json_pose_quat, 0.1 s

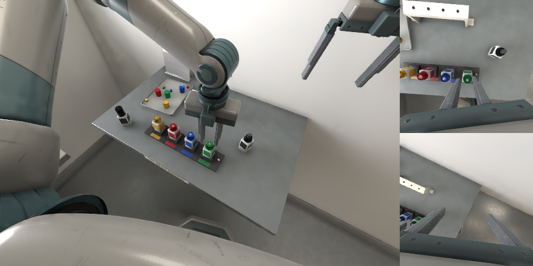R 584 -243 268, 0 0 -100, 0 -100 0, 128. L 407 57 108, 0 0 -100, -7 -100 0, 35. Base. Camera 127 17 537, 56 14 -81, 25 -97 0
{"right": {"position": [0.584, -0.243, 0.268], "rotation": [0.000, -1.000, 0.001, 0.001], "gripper": 0.128}, "left": {"position": [0.407, 0.057, 0.108], "rotation": [0.001, -0.999, 0.035, -0.001], "gripper": 0.035}, "base": [0.000, 0.000, 0.000]}

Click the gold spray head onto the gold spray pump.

{"right": {"position": [0.583, -0.243, 0.268], "rotation": [-0.001, -1.000, 0.001, 0.001]}, "left": {"position": [0.426, 0.087, 0.132], "gripper": 0.022}}
